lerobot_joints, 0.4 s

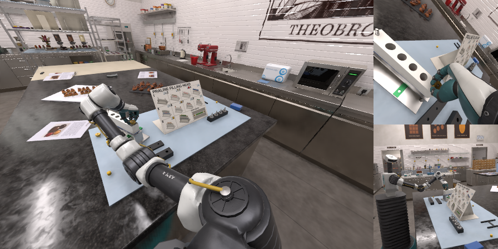R joints 62 8 62 -31 -105 59, 615 -401 165, 2 1 -100, 21 -98 0, 11, tips 16 38 123, 24 56 124, 7 73 126, -9 40 60, -21 40 54. Torso joints 346. Base. Head -58 34. Camera 65 -77 563, 41 -70 -58, -85 -53 4
{"j1.pos": 62.0, "j2.pos": 8.4, "j3.pos": 62.0, "j4.pos": -31.2, "j5.pos": -105.2, "j6.pos": 58.9, "grip.pos": 11, "thumb_x.pos": 16.2, "thumb_y.pos": 38.5, "thumb_z.pos": 122.5, "index_x.pos": 23.7, "index_y.pos": 56.0, "index_z.pos": 123.8, "middle_x.pos": 6.7, "middle_y.pos": 72.7, "middle_z.pos": 125.8, "ring_x.pos": -9.5, "ring_y.pos": 40.3, "ring_z.pos": 60.0, "little_x.pos": -21.1, "little_y.pos": 39.7, "little_z.pos": 54.1, "t1.pos": 346.0, "forward.pos": 0.0, "left.pos": 0.0, "turn_left.pos": 0.0, "pan.pos": -58.2, "tilt.pos": 34.3}

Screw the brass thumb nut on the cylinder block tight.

{"j1.pos": 66.0, "j2.pos": 7.5, "j3.pos": 53.3, "j4.pos": -36.5, "j5.pos": -110.4, "j6.pos": 72.6, "grip.pos": 0, "thumb_x.pos": 16.8, "thumb_y.pos": 51.8, "thumb_z.pos": 117.4, "index_x.pos": 22.1, "index_y.pos": 52.9, "index_z.pos": 122.2, "middle_x.pos": 5.5, "middle_y.pos": 58.6, "middle_z.pos": 121.8, "ring_x.pos": -10.0, "ring_y.pos": 40.8, "ring_z.pos": 57.2, "little_x.pos": -21.1, "little_y.pos": 40.7, "little_z.pos": 52.1, "t1.pos": 346.0, "forward.pos": 0.0, "left.pos": 0.0, "turn_left.pos": 0.0, "pan.pos": -58.2, "tilt.pos": 34.3}
